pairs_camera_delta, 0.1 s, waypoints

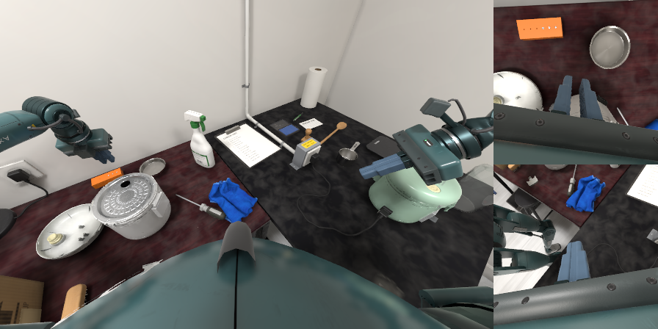R 274 18 373, -70 42 58, 13 -73 68, 0. L -477 -19 562, -10 49 87, 95 -22 23, 13. Base. Head -2 47. Camera 583, 0 -68 -74

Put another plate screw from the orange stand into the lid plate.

R: position x=+0 y=+0 z=+0 rotation rx=+0.1 ry=+0.6 rz=-0.1 grip=+3 | L: position x=-40 y=+6 z=+36 rotation rx=+2.8 ry=-13.1 rz=-10.3 | base forward=+0 left=+0 turn_left=+0.0 | head pan=-0.3 tilt=-0.1
